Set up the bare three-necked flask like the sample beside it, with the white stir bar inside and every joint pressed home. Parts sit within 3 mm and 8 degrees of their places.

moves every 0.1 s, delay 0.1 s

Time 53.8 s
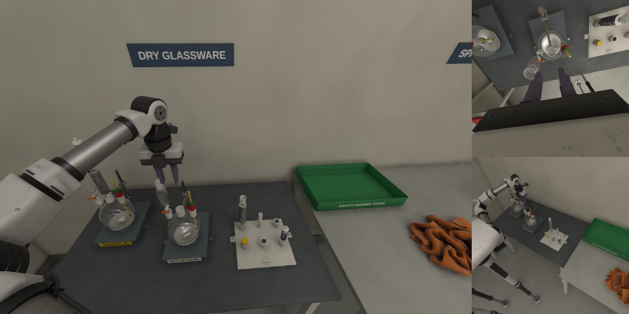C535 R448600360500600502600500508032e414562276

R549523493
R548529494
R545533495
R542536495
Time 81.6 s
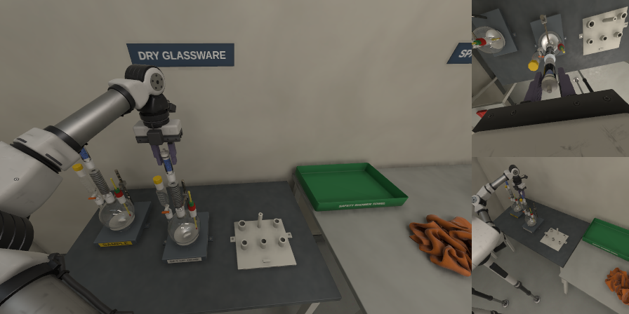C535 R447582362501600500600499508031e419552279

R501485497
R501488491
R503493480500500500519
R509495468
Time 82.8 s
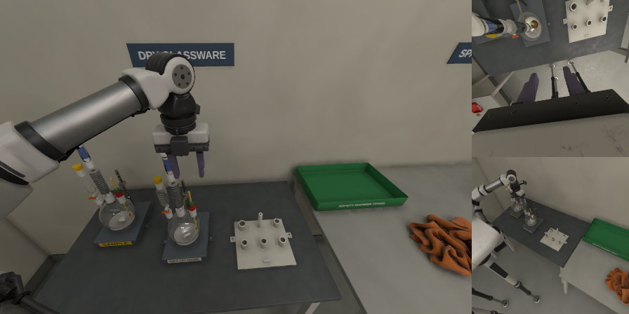C535 R471575339500600501600500508050e419544269

hold
hold
hold
hold
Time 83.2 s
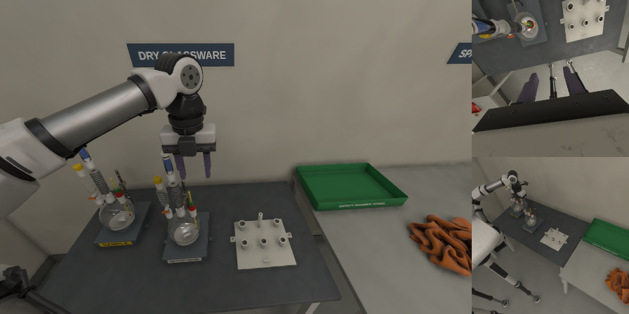C535 R474575338501600500600499508050e420544270

hold
hold
hold
hold
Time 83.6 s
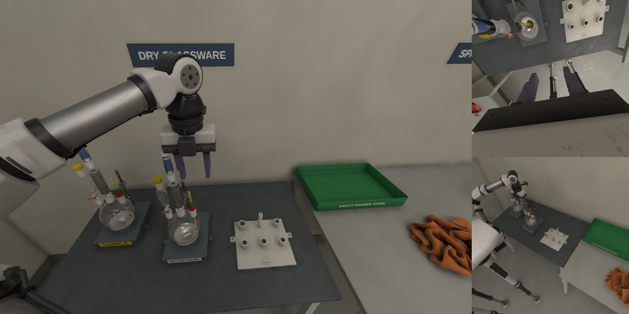C535 R474575338501600500600499508050e420544270

hold
hold
hold
hold
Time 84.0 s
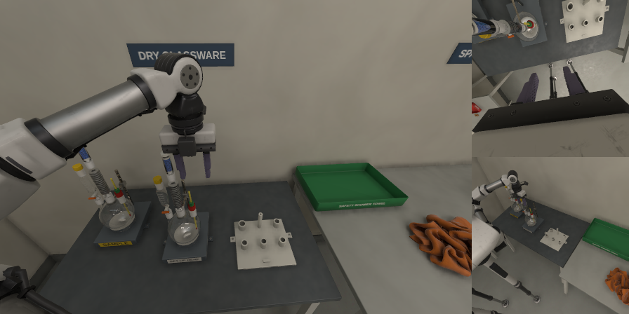C535 R474575338501600500600499508050e420544270

done
